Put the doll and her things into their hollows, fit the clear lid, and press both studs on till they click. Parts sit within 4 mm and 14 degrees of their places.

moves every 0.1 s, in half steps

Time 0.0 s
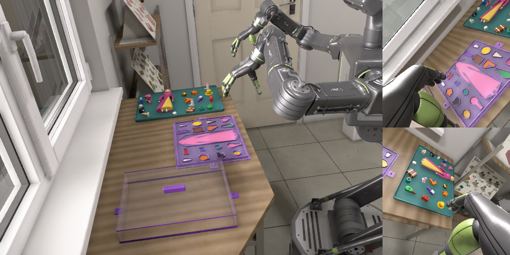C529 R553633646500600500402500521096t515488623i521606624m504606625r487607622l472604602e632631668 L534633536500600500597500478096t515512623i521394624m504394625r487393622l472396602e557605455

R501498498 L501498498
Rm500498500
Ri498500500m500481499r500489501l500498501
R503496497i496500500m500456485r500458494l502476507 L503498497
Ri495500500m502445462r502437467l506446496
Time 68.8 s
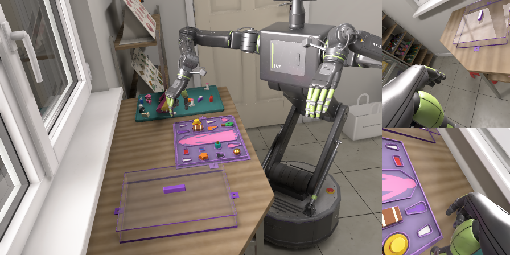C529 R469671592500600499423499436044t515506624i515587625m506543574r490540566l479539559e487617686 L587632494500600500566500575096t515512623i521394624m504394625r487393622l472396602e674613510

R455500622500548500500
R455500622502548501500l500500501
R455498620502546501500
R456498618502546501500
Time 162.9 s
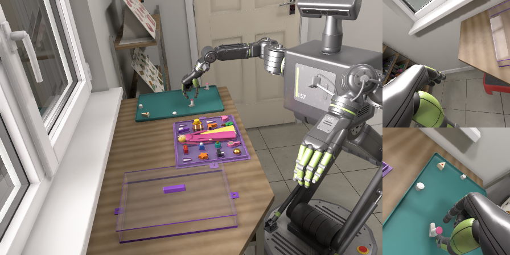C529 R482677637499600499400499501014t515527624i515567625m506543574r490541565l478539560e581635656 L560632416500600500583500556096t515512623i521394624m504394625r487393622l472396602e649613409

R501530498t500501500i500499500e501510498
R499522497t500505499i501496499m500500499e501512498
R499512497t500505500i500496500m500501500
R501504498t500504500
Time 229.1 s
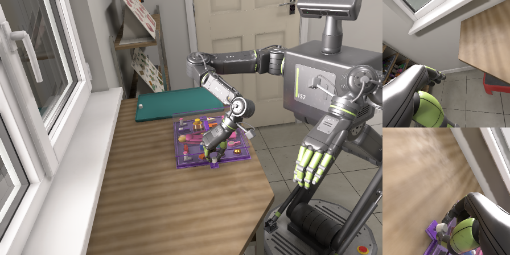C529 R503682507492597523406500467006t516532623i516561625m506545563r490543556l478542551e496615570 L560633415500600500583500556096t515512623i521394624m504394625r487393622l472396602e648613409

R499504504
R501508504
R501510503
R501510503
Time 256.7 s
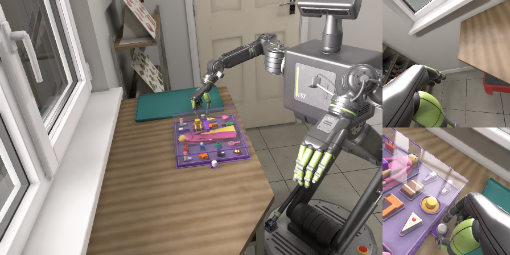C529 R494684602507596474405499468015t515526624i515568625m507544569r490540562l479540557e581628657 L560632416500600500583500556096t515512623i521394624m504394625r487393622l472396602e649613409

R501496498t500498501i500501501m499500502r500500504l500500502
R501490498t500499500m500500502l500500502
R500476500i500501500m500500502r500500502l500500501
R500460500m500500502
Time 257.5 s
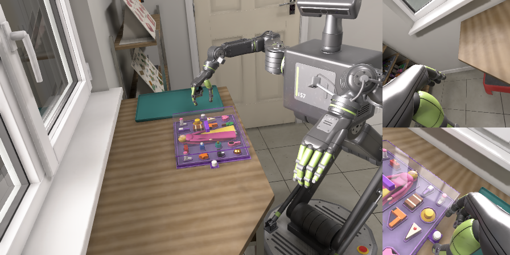C529 R498667601507596474405499468038t515511624i515583625m506543574r490540566l479539560e583626657 L560632416500600500583500556096t515512623i521394624m504394625r487393622l472396602e649613409

R557432481
R562440479
R553452482e536504493
R535468489e523508495
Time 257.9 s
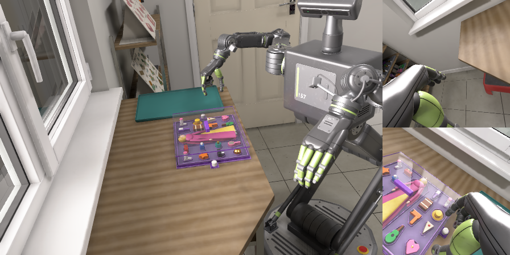C529 R510655598507597475405498468039t515510624i515585626m506543574r490540566l479539560e593625655 L560633416500600500583500556096t515512623i521394624m504394625r487393622l472396602e648613409

R519482494e513502498 Le500498500
R506492496
R499498497
hold
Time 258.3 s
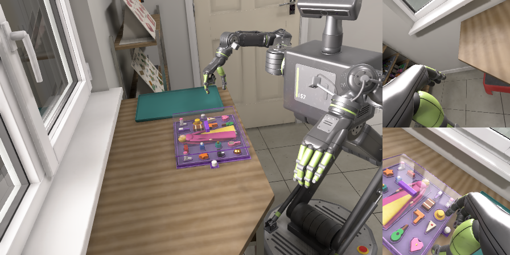C529 R512653597508596474405499468039t515510624i515585626m506543574r490540566l479539560e595625655 L560632416500600500583500556096t515512623i521394624m504394625r487393622l472396602e649613409

hold
hold
hold
hold
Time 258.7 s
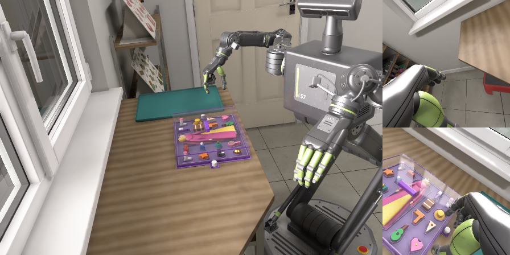C529 R512653597508596474405499468039t515510624i515585626m506543574r490540566l479539560e595625655 L560632416500600500583500556096t515512623i521394624m504394625r487393622l472396602e649613409

hold
hold
hold
hold
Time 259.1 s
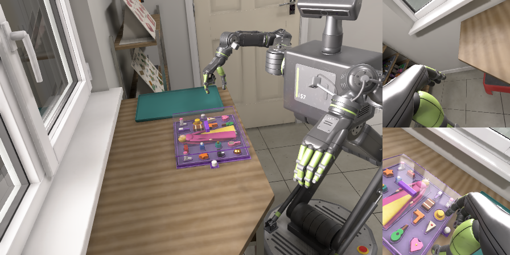C529 R512653597508596474405499468039t515510624i515585626m506543574r490540566l479539560e595625655 L560632416500600500583500556096t515512623i521394624m504394625r487393622l472396602e649613409

done
